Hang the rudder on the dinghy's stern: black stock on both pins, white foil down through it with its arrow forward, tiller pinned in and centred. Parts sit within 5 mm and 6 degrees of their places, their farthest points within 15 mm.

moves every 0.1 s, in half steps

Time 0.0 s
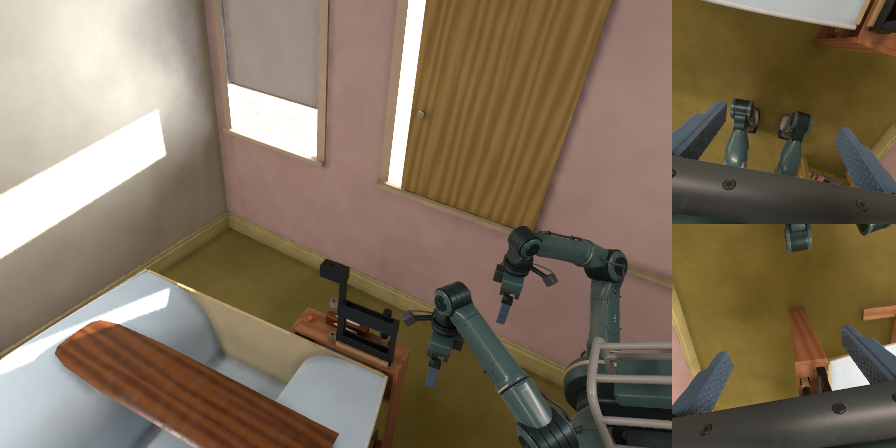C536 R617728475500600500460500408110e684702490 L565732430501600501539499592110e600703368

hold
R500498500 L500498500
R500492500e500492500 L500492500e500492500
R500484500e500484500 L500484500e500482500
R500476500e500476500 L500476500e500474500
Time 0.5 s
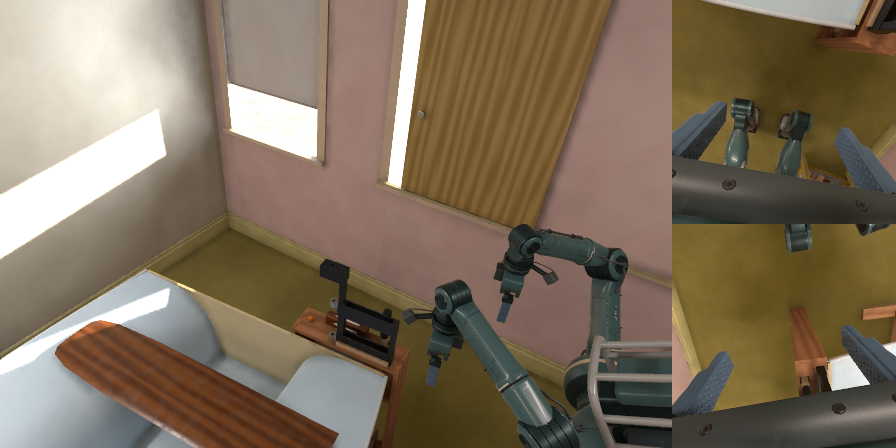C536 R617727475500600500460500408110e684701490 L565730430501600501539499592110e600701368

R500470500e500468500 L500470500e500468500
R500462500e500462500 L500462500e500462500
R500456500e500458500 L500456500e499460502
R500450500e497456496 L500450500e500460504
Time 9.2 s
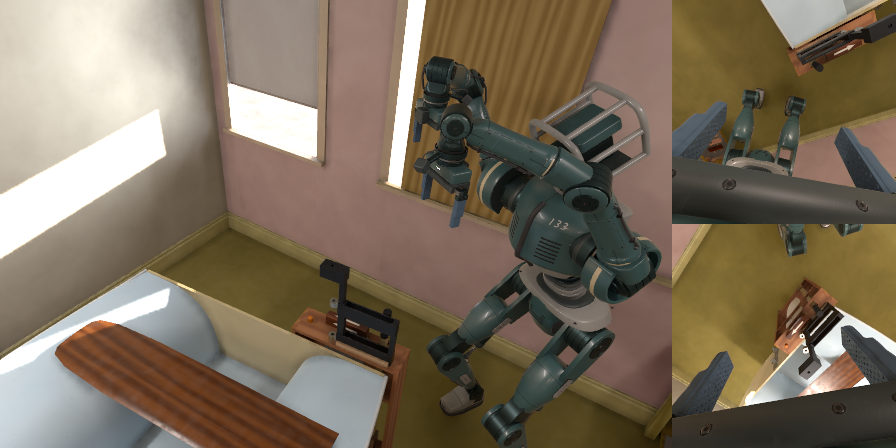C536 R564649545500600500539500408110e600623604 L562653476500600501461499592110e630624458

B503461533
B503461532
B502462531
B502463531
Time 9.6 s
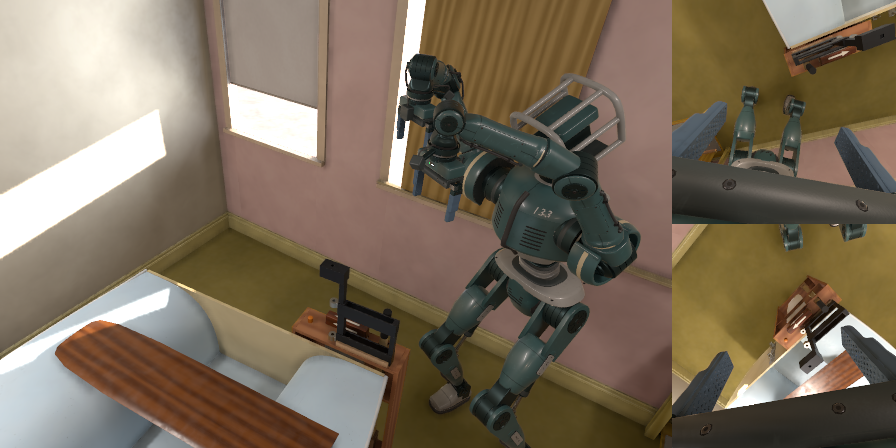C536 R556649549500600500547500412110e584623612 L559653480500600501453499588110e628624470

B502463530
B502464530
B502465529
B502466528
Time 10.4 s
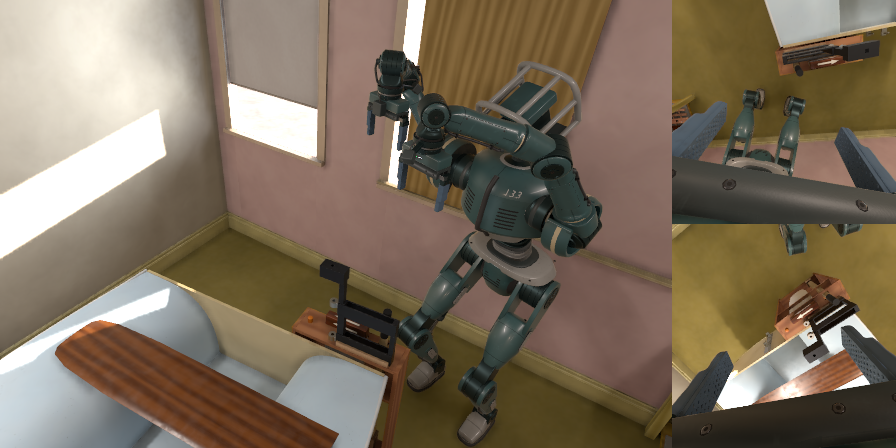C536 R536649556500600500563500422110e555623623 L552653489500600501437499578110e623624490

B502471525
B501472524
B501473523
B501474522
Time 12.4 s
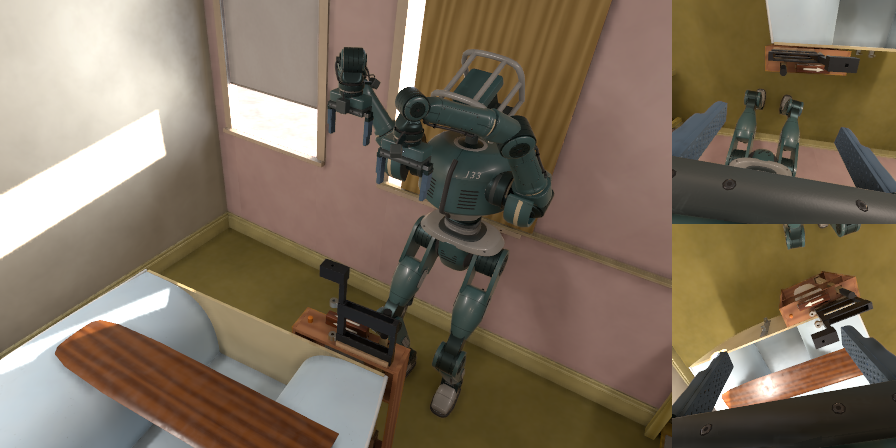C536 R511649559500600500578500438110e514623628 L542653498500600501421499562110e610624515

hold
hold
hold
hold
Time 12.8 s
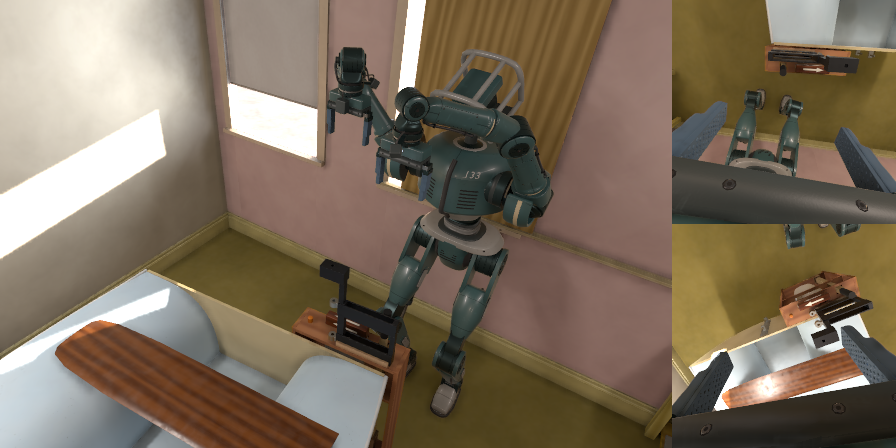C536 R511649559500600500579500438110e514623628 L542653497500600501421499562110e610624515

hold
R497504501500500500460 L500504500500500500460
R492522507500502500460 L505520498497506505460
R482544514500506500460 L513540495496512513460e566480465
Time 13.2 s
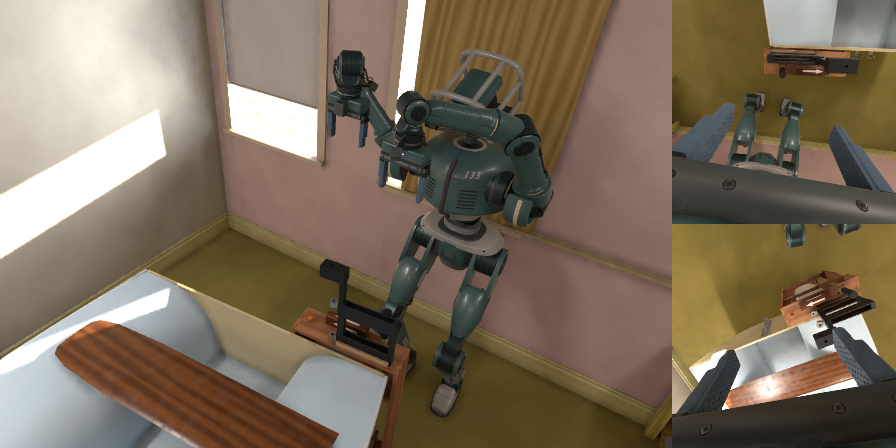C536 R510652560500600500578500437091e513624629 L543656497497600499423498564091e613622514

R472566522500510500465 L521562497495518520500e588488438
R465584525499512502500 L526574497493522523500e594504425
R462592528499512502500 L525580499490524524500e590512434
R459592529500512500500 L527582500490526524500e583512449
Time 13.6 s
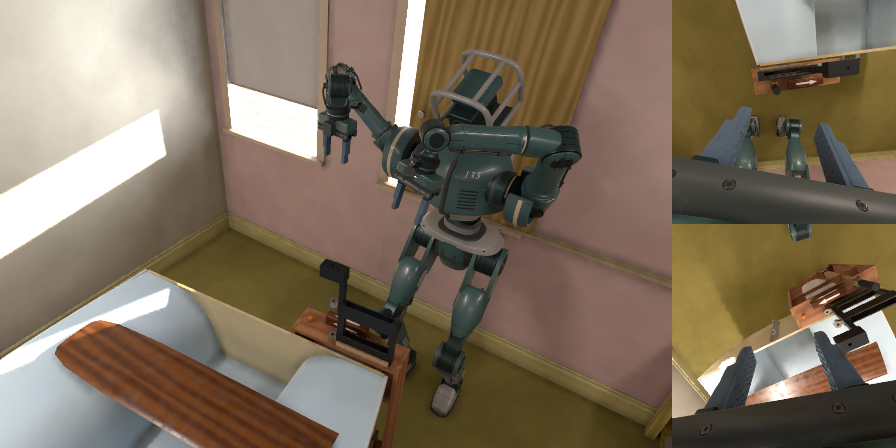C536 R502671566500600499572500431060e507632638 L548672497479598495436490576065e632622500

R459592529502512501500 L527580500492526525500e576514459
R461592530501512503500 L527580500492524525500e569520462
R461592530499512502500 L527582500491524522500e563526466
R461592530499514502500 L527582500491524522500e558538457
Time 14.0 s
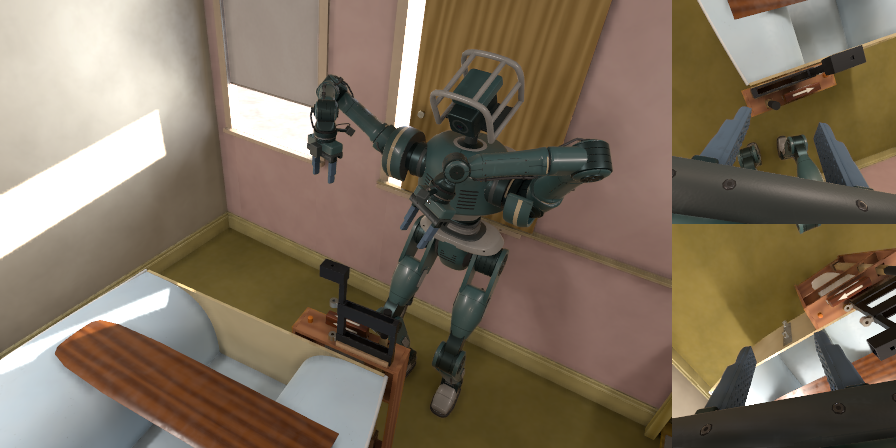C536 R494692572499600500565500424060e500645646 L554690496460591494454485587065e648626492

R461594530501514503500 L527580500492524525500e557550452
R462592528501512503500 L529580501492524525500e555552455
R462592528500512500500 L529580501491526522500e551566454
R459594529499512502500 L528578502491526522500e552586447
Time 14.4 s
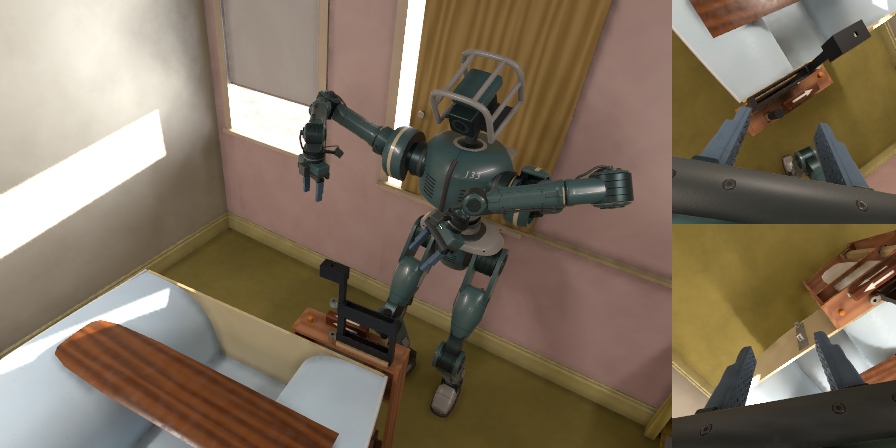C536 R485712579498600500558501418060e496661652 L560707496443582498474484595065e660639482

R459594529499512502500 L527580500492524525500e555600451
R462592528501512503500 L527578500492524525500e557604461
R462592528501512503500 L529578501490524524500e558610472
R461592530501514503500e509624513 L529578501490524524500e558600486
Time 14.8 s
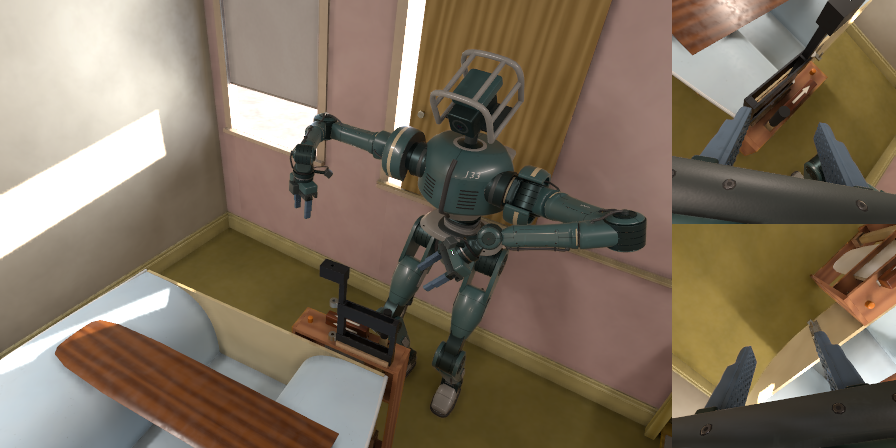C536 R478730584497600500551501414060e494684657 L565722496430571504492486599065e672662473

R463594526499514502500 L529578501490524524500
R468592520501516503500 L529576501490524524500
R491564496501520503500 L528568502491522522500
R517534470501522503500e486500482 L524560501493518519500
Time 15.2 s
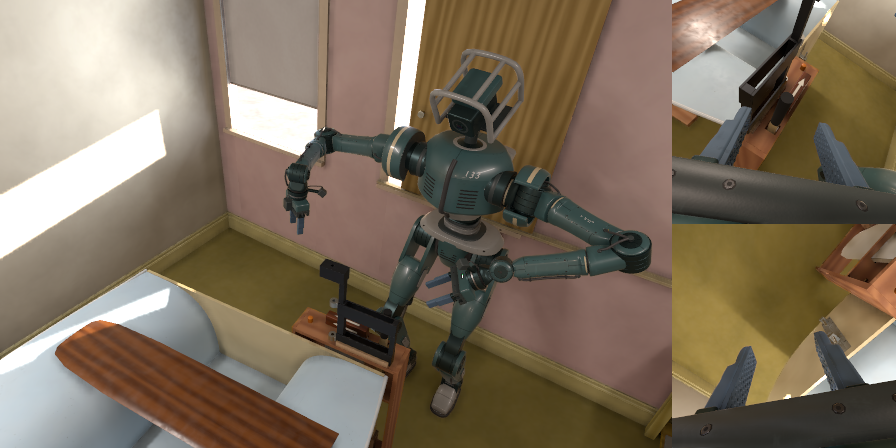C536 R472749587496600500540502408060e497698658 L571738497419558513512494599065e683678474

R533512456501524503500e487544467 L521554502494516517500
R547496440499524502500e486572447 L520548501495514515500
R558480430499524502500e479560428 L515538501495512511500
R563470424499524502500e473538418 L509522500
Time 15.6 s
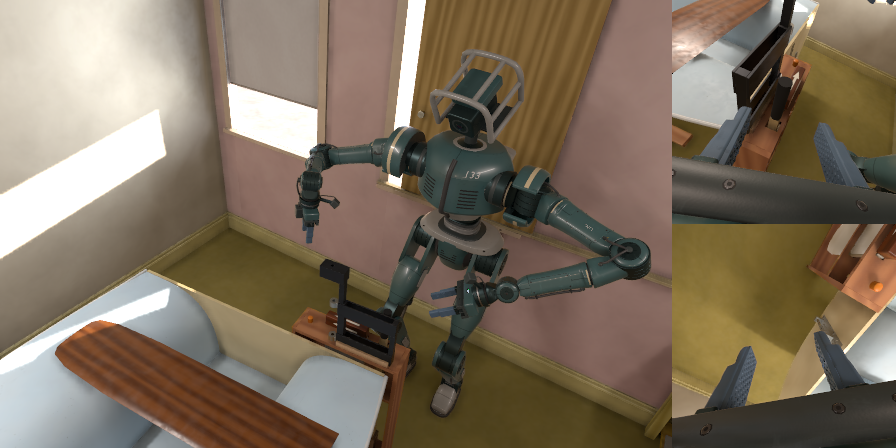C536 R482748574494600501522502403060e493709647 L575749497415549520523500597065e686684475

R564468422499524502500e470522410
R566470423499524502500e472510406 L500500500500500500500
R566470423499524502500e475498399
R564470422498524504500e479488397
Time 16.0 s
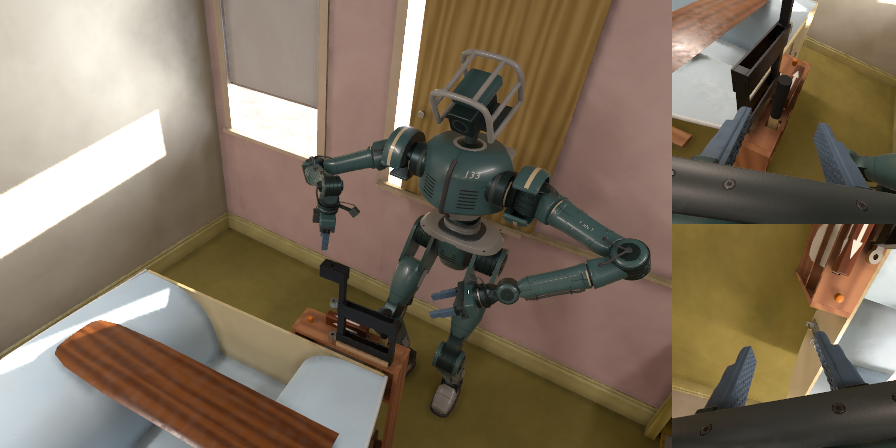C536 R499741555492600502502502400060e487712626 L576750497415549520524500597065e686685475

R563470424498524504500e485480393
R563470424499524502500e491472395
R564470422499526502500e498466394
R566472423497526501500e506462396
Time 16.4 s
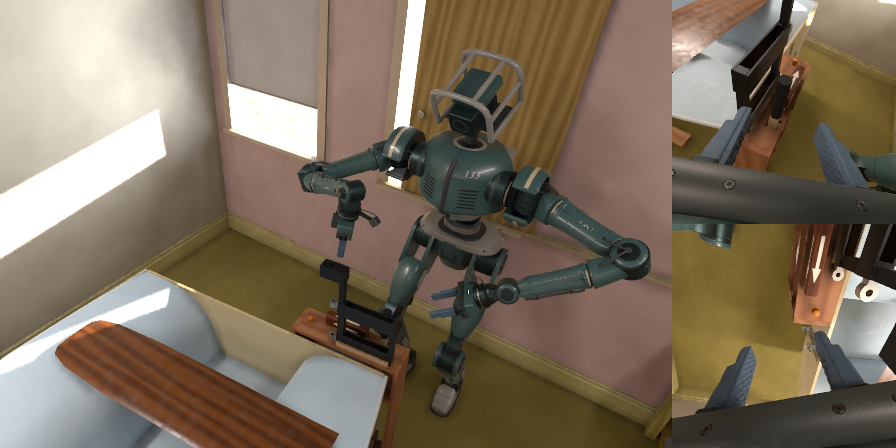C536 R513734538490599504484502401060e485706602 L576750497415549520524500597065e686685475

R566472423497524501500e509448402
R564472422499524502500e515434405
R563474421499524502500e524430409
R560486418497524501500e532432416
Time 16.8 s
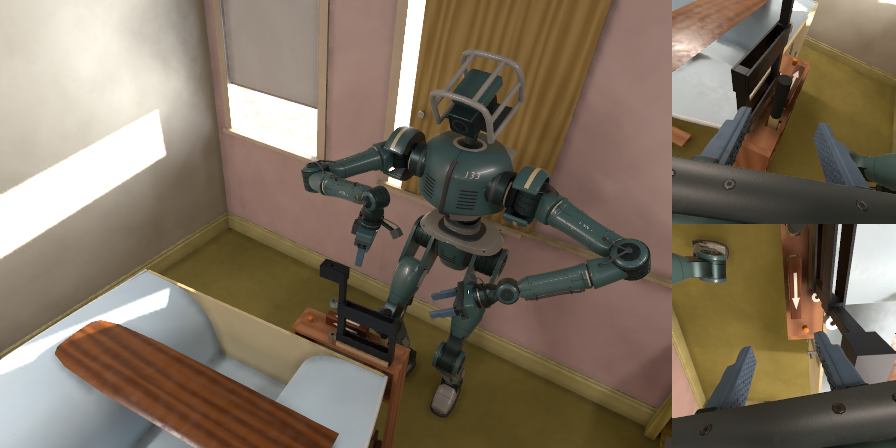C536 R526729524489599505468502405060e489693580 L576750497415549520524500597065e686685475

R550506415497524501500e540440422
R529536416499520502500e538462436
R508560424497514501500e536496449
R488580438e524526469
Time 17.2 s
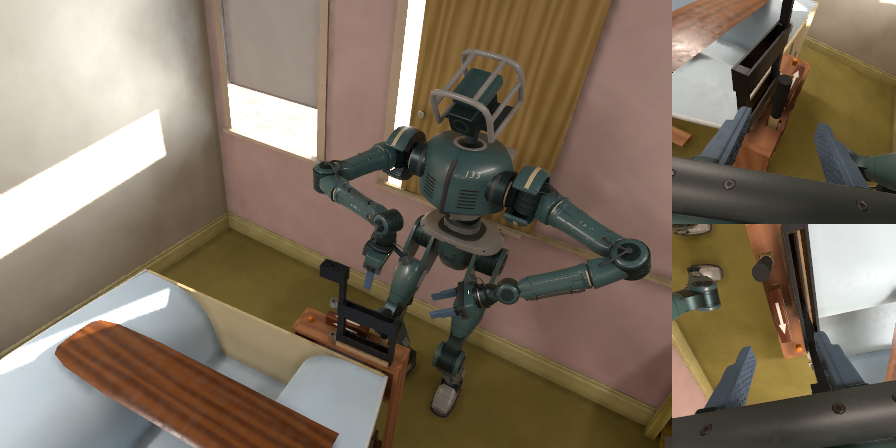C536 R533738504488599506454500411060e497685566 L576750497415549520524500597065e686685475

R475586455498502499500e514536485
R475572470
R483552481
R491528491
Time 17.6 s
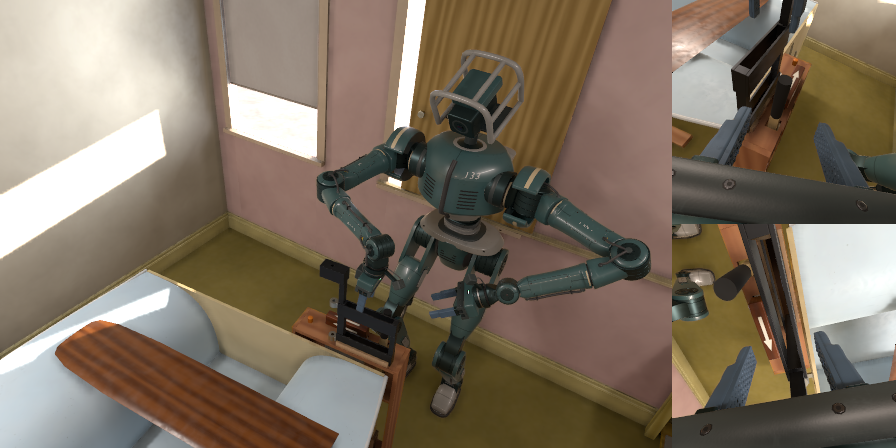C536 R528750498489599506453500412060e501691562 L576750497415549520524500597065e686685475

hold
hold
R500500500
R500506500
R498524499
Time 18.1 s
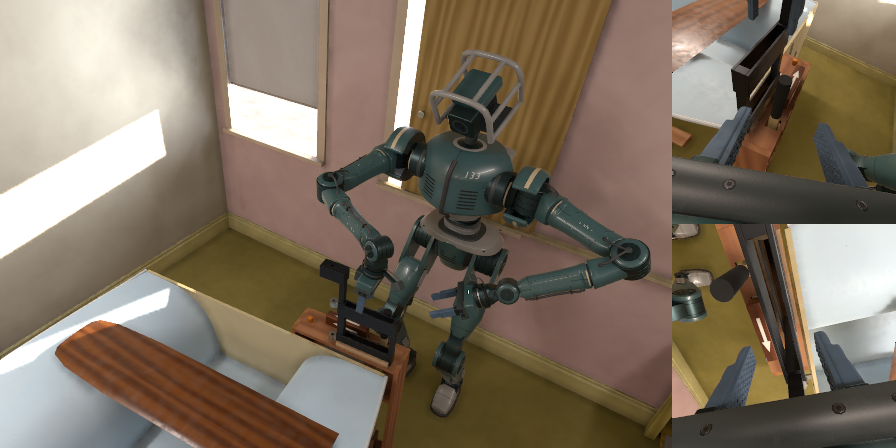C536 R528752498489599506453500412060e501692562 L576750497415549520524500597065e686685475

R497544501
R495556502
R495558502500498500460
R495552502498500499460
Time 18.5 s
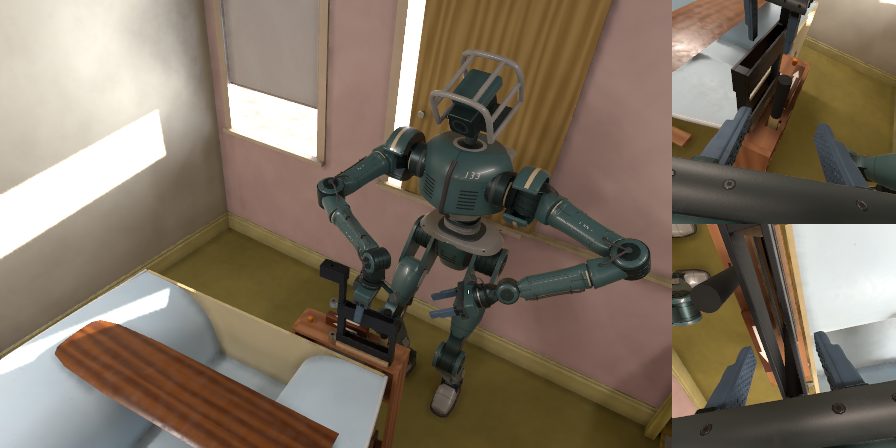C536 R527761498489599506454500411060e501698563 L576750497415549520524500597065e686685475

R496542503500500500460
R496524503500500500460
R498506499500500500460
R500500500
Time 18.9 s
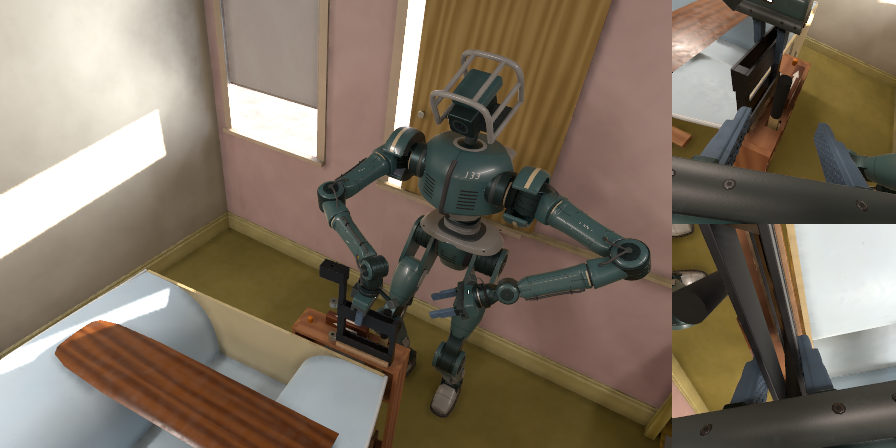C536 R527769499489599506454500411028e502701563 L576750497415549520524500597065e686685475

hold
hold
hold
R500476500
R498452499e493470501
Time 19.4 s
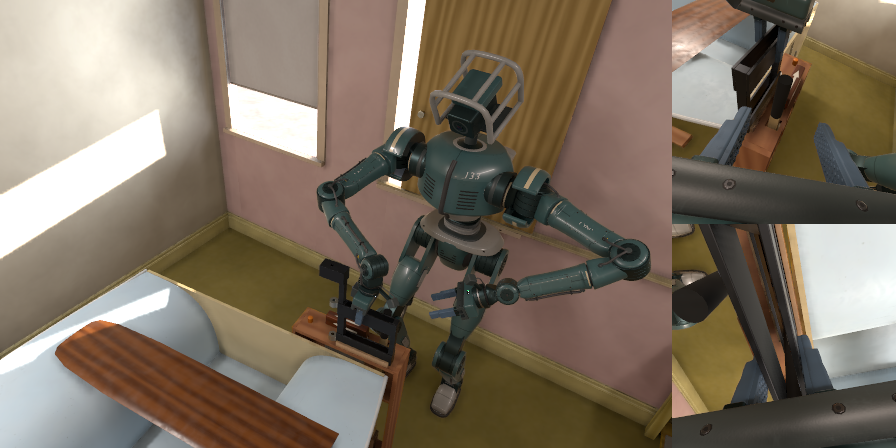C536 R527768499489599506454500411028e501701564 L576750497415549520524500597065e686685475

R493424501
R483406507
R457424524
R430450539499498502500
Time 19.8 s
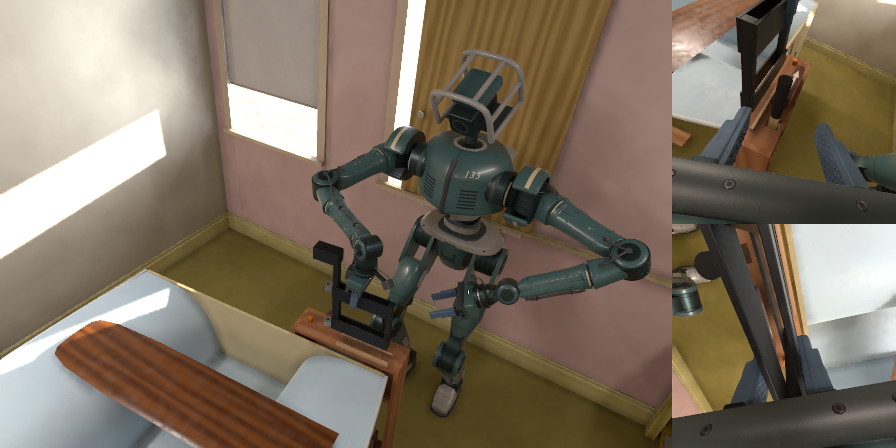C536 R520753502490599506454500411028e497693567 L576750497415549520524500597065e686685475

R415472552499496502500e454482567
R417480557499490502500e458486573
R429488564501480503500e463486571
R441494567501470503500e468492576
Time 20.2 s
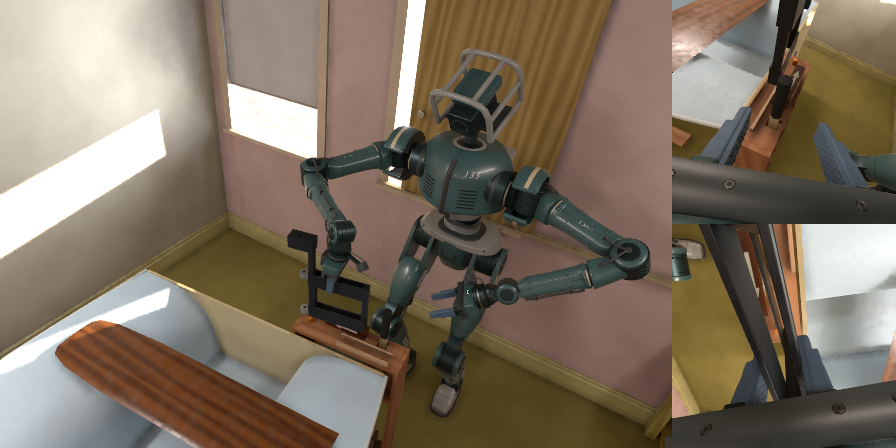C536 R502751515489599504465500406028e487691583 L575750497415549520524500597065e686685475

R453496566501466503500e474492572
R461498563501466503500e479490570
R465500563501466503500e484494570
R465500563501466503500e487496572
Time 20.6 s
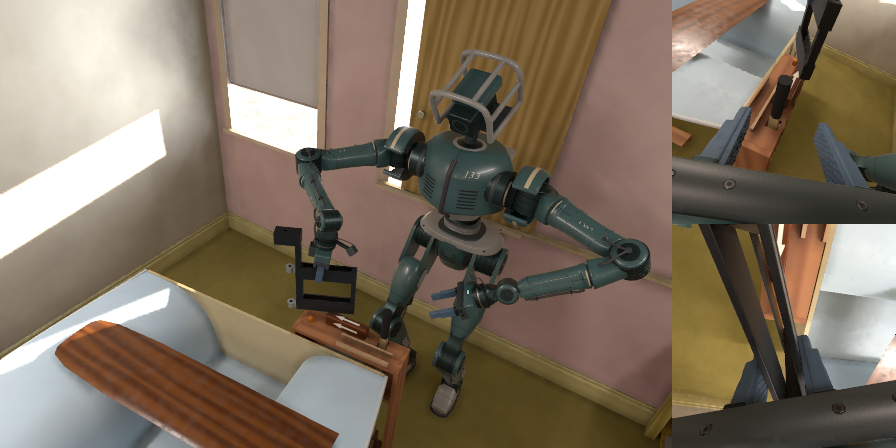C536 R493753529488599501492500400028e482690600 L575750497415549520524500597065e686685475

R465498563501466503500e491494573
R464498560501466503500e495496575
R464498560501466503500e499496571
R466498561499466502500e503490572
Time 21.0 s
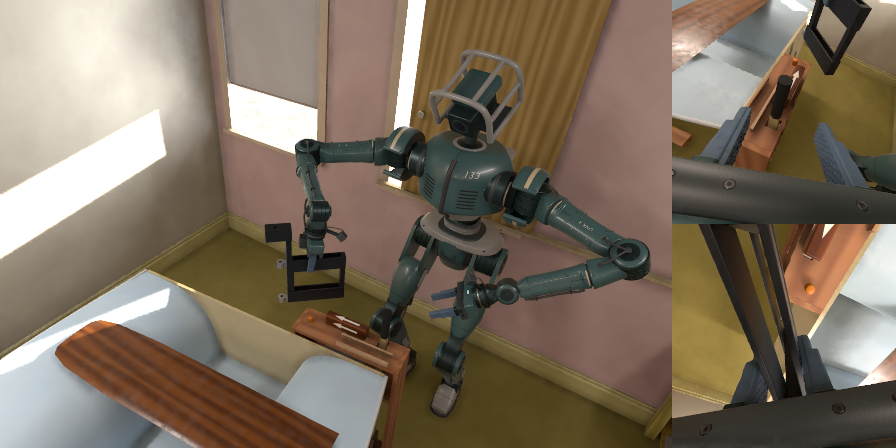C536 R485755543488599498520500402028e481690616 L575750497415549520524500597065e686685475

R466498561499466502500e506490574
R464500560499466502500e511496570
R464506560499466502500e513496564
R466514557499466502500
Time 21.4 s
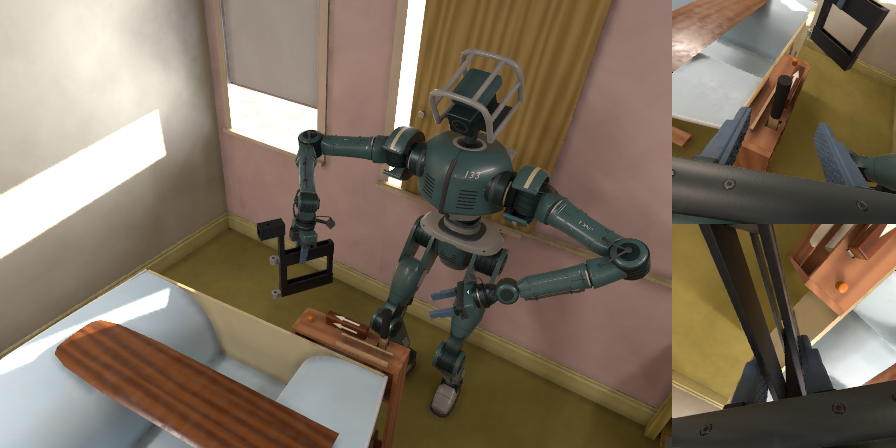C536 R477758556489599494546500411028e483689632 L575750497415549520524500597065e686685475

R465528554501466503500
R463542549501466503500
R465560541500468500500
R468574534500470500500
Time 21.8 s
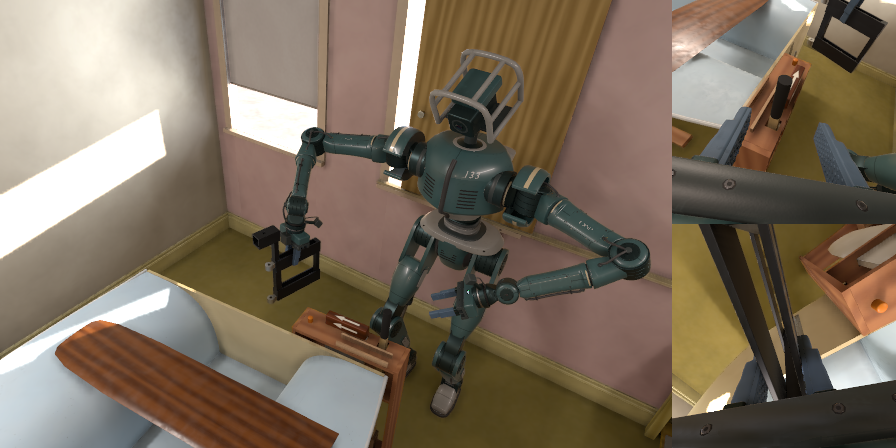C536 R469772565491599492567500426028e486691640 L575750497415549520524500597065e686685475

R472584526499472502500
R474588521499474502500
R474588516499476502500
R474586516501476503500e492528465
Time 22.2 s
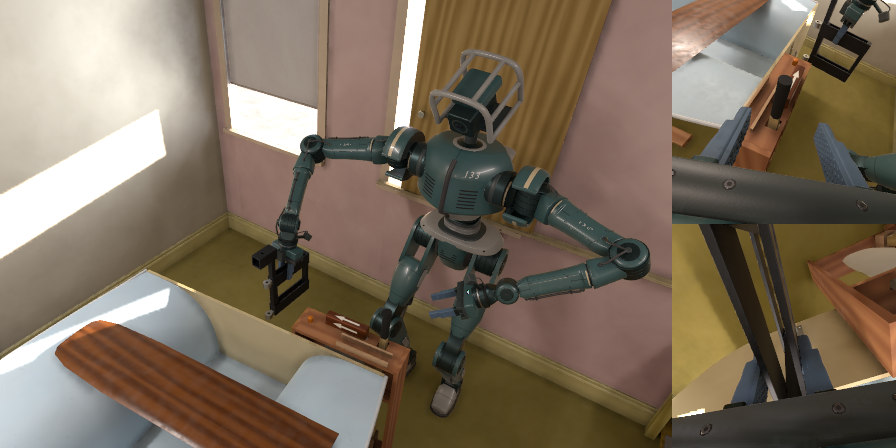C536 R463793570493599490581500441028e486696637 L575750497415549520524500597065e686685475

R473582509499476502500e491528458
R470574501500480500500e494538453
R471552482499486502500
R472528462
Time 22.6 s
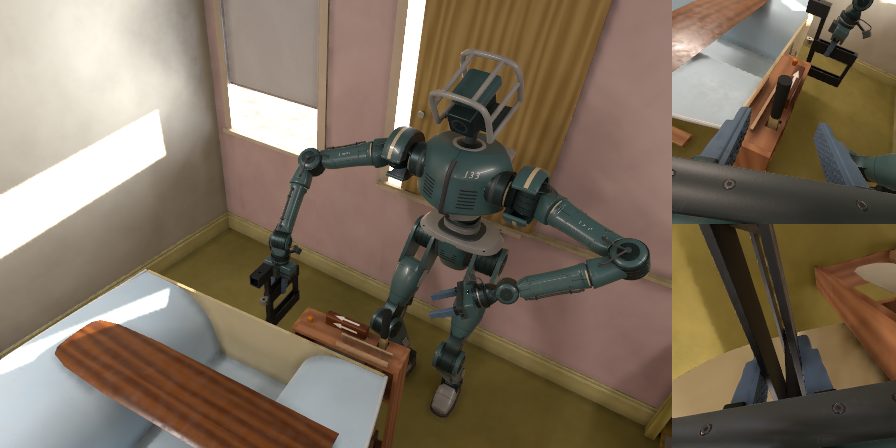C536 R457810569494599490588500453028e485704627 L575750497415549520524500597065e686685475

R474508452497498501500
R478500458
R487496476499500502500
hold
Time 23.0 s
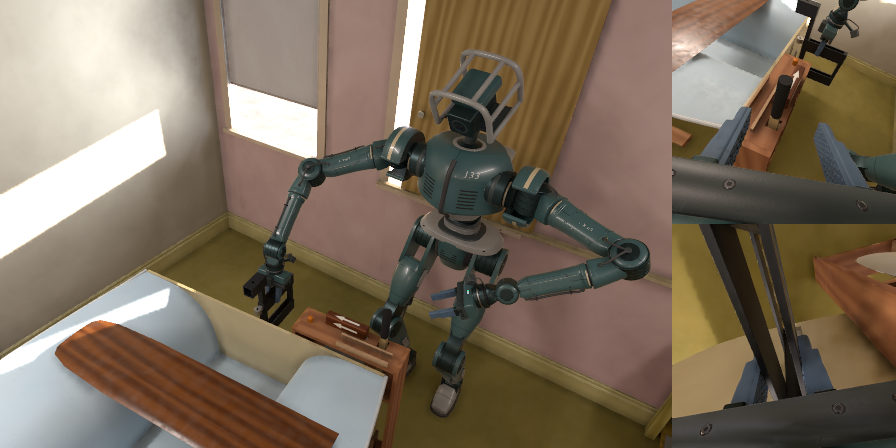C536 R453813562495599490588500453028e485709618 L575750497415549520524500597065e686685475

hold
R500486500497500501500
hold
R501490498
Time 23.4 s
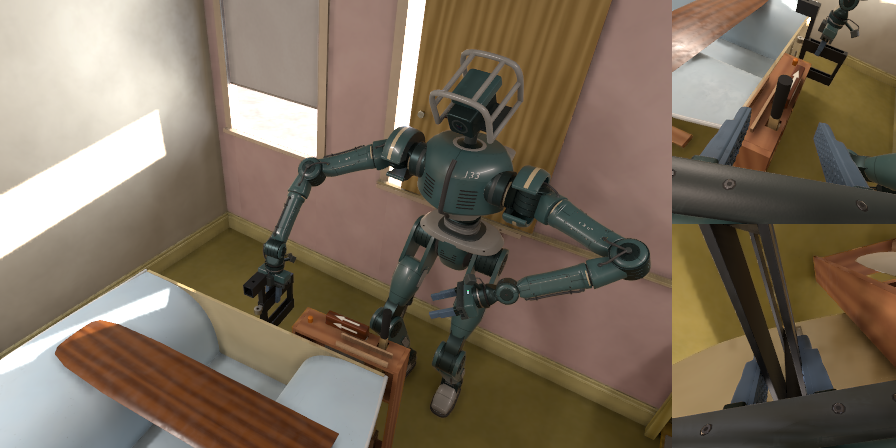C536 R453812562494599489588500453028e485709618 L575750497415549520524500597065e686685475

R501502498497498501500
R501516498
R500522500497498501500
R500524500
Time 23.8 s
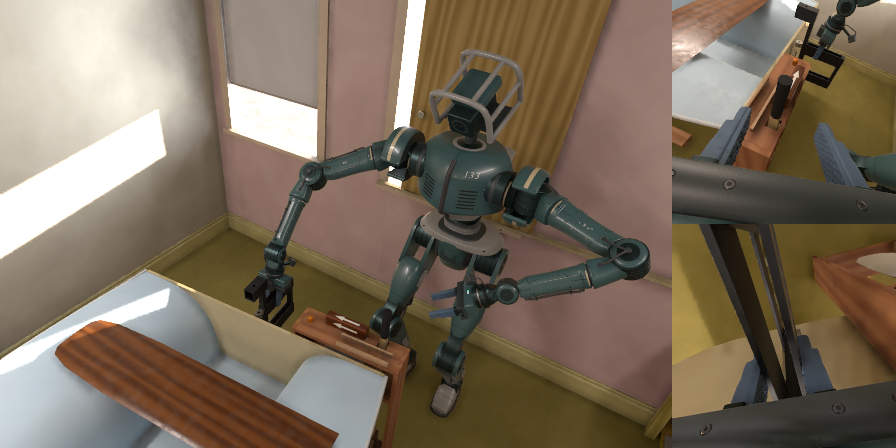C536 R453818561495599488589499454028e486712616 L575750497415549520524500597065e686685475

R500524500
R502526501
R502528496
R501532498
